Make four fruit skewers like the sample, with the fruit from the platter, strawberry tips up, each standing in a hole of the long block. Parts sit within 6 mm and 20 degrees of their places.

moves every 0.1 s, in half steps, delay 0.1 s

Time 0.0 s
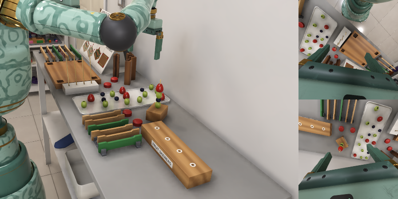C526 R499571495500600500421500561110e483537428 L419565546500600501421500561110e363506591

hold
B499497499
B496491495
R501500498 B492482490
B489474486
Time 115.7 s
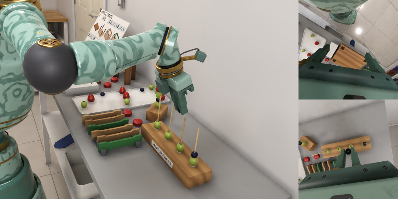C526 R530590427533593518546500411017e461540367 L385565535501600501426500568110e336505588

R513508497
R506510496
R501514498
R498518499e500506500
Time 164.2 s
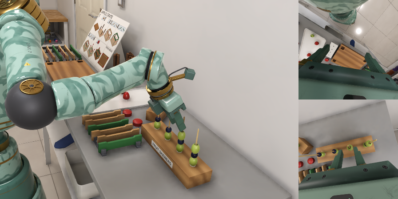C526 R526596428544587522544500410033e451557365 L385565535501600501426500568110e336505588

R455428563498510504500e542458505
R454450584500510504500e564452520
R453472599500510504500e581448536
R455488605500510504500e591442550
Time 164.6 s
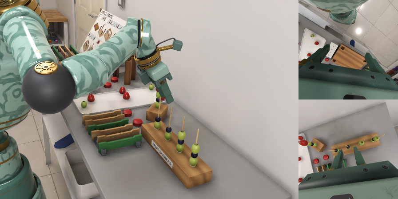C526 R516585444544588518537500407033e463548369 L385565535501600501426500568110e336505588

R451504603500512504500e592446562
R447514598500512504500
R440522593500512504500
R431528589502512505500
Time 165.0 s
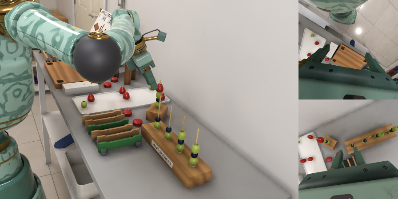C526 R505587464543589513529500404033e482536385 L385565535501600501426500568110e336505588

R422532580502512505500
R416534570502512505500
R412536564500512504500e552466638
R408538559499512506500
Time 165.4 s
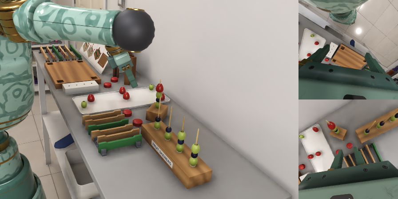C526 R486595481542591508519500402033e496528411 L385565535500600501426500568110e336505588

R406540554499512506500
R401540547502512505500
R401542542502510505500
R401544542502510505500
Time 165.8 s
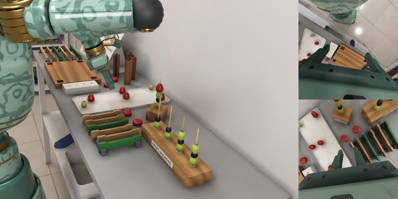C526 R469603489540592505512500401033e498526444 L385565535500600501426500568110e336505588

R404548544499510506500
R408552546500508504500
R423548542500506504500
R444542532500504504500
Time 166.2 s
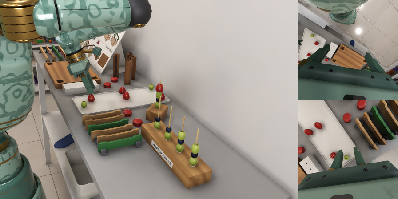C526 R451613499538592501505499400033e489531473 L385565535500600501426500568110e336505588

R467530522501502503500
R484518510
R494508504
hold
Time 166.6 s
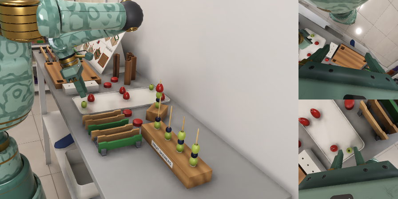C526 R446618502538593501504500400033e486535479 L385565535501600501426500568110e336505588

R499500502
hold
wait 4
R500510500
R501524498
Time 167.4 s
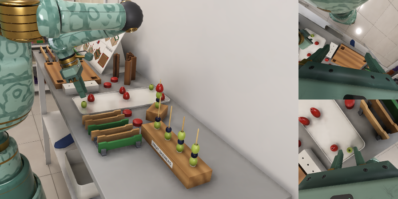C526 R446618502537593502504500400033e486536479 L385565535501600501426500568110e336505588

R499540497
R501550498
R501546498
R501530498e499532493
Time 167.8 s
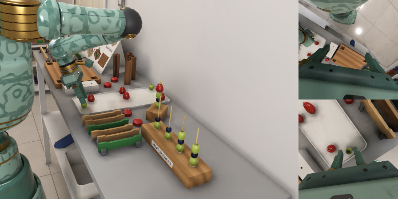C526 R446627502538593501504500400033e485544479 L385565535501600501426500568110e336505588

R499514497
hold
hold
R500500500500500500485
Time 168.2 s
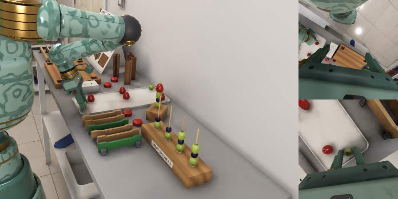C526 R446630502538593502505500400033e485546478 L385565535501600501426500568110e336505588

hold
hold
hold
hold
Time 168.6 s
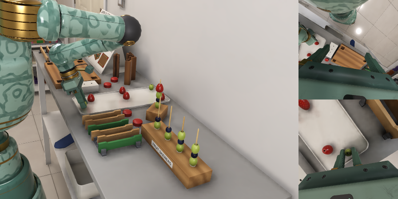C526 R446630502538593501505500400021e485546478 L385565535501600501426500568110e336505588

R500498500500500500497
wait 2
R498500499
R498498499
R500486500
R504470497
R521452493500498500500
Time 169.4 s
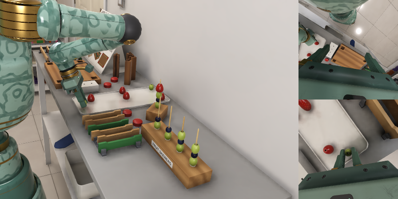C526 R447627501538593501505500400021e486544478 L385565535501600501426500568110e336505588

R545440486500494500500
R568438480500492500500
R582444474500488500500
R592450472501488498500
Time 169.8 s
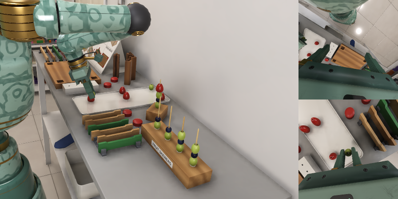C526 R459615498537593504511500401021e495533462 L385565535501600501426500568110e336505588

R593454470499486497500
R593456466499486497500
R592458463499486497500
R591460456499486497500
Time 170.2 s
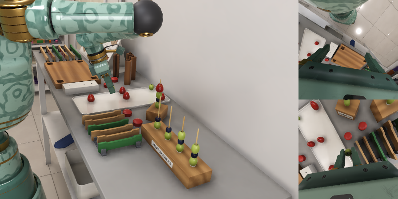C526 R479606491536593508521500402021e499529433 L385565535501600500426500568110e336505588

R586462449498484499500
R579462439498484499500
R573462429499484497500
R564464420499486497500
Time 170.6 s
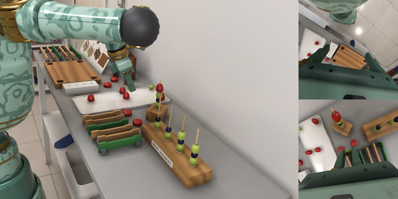C526 R495598479535593512532500405021e493531404 L385565535501600500426500568110e336505588

R558466415499486497500
R551468411498486499500
R546470407498488499500
R546474407498490499500
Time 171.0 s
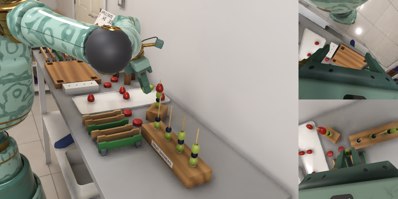C526 R508590458534593516542501409021e478538380 L385565535501600500426500568110e336505588

R544478412498490499500
R539484430e448530461
R530490453498496499500e470522480
R520496474
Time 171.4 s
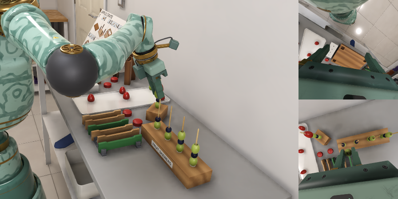C526 R515588446533593518546501411021e466544371 L385565535501600501426500568110e336505588

R512498486
R507498495
R504500497
hold
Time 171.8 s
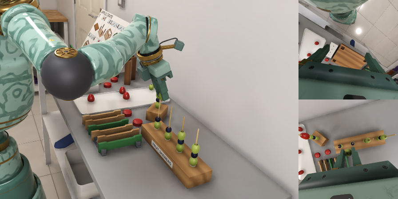C526 R517588444533593517546500411021e466545370 L385565535501600501426500568110e336505588

R500502500
R500502500
R498502499
hold
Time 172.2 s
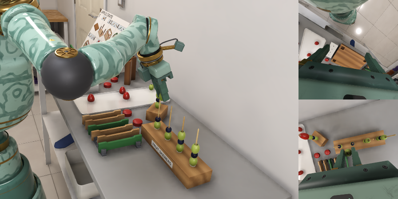C526 R517588444533593517546500411021e466545370 L385565535501600501426500568110e336505588

hold
hold
R512500499
R524502496
R530504495
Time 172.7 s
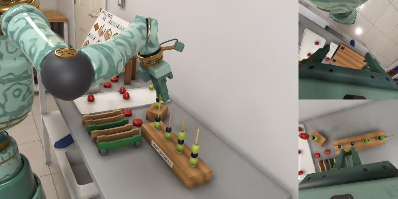C526 R518588444533593517546500411021e466544371 L384565535501600501426500568110e336505588

R530506495
R522506495
R513506497
R505510498
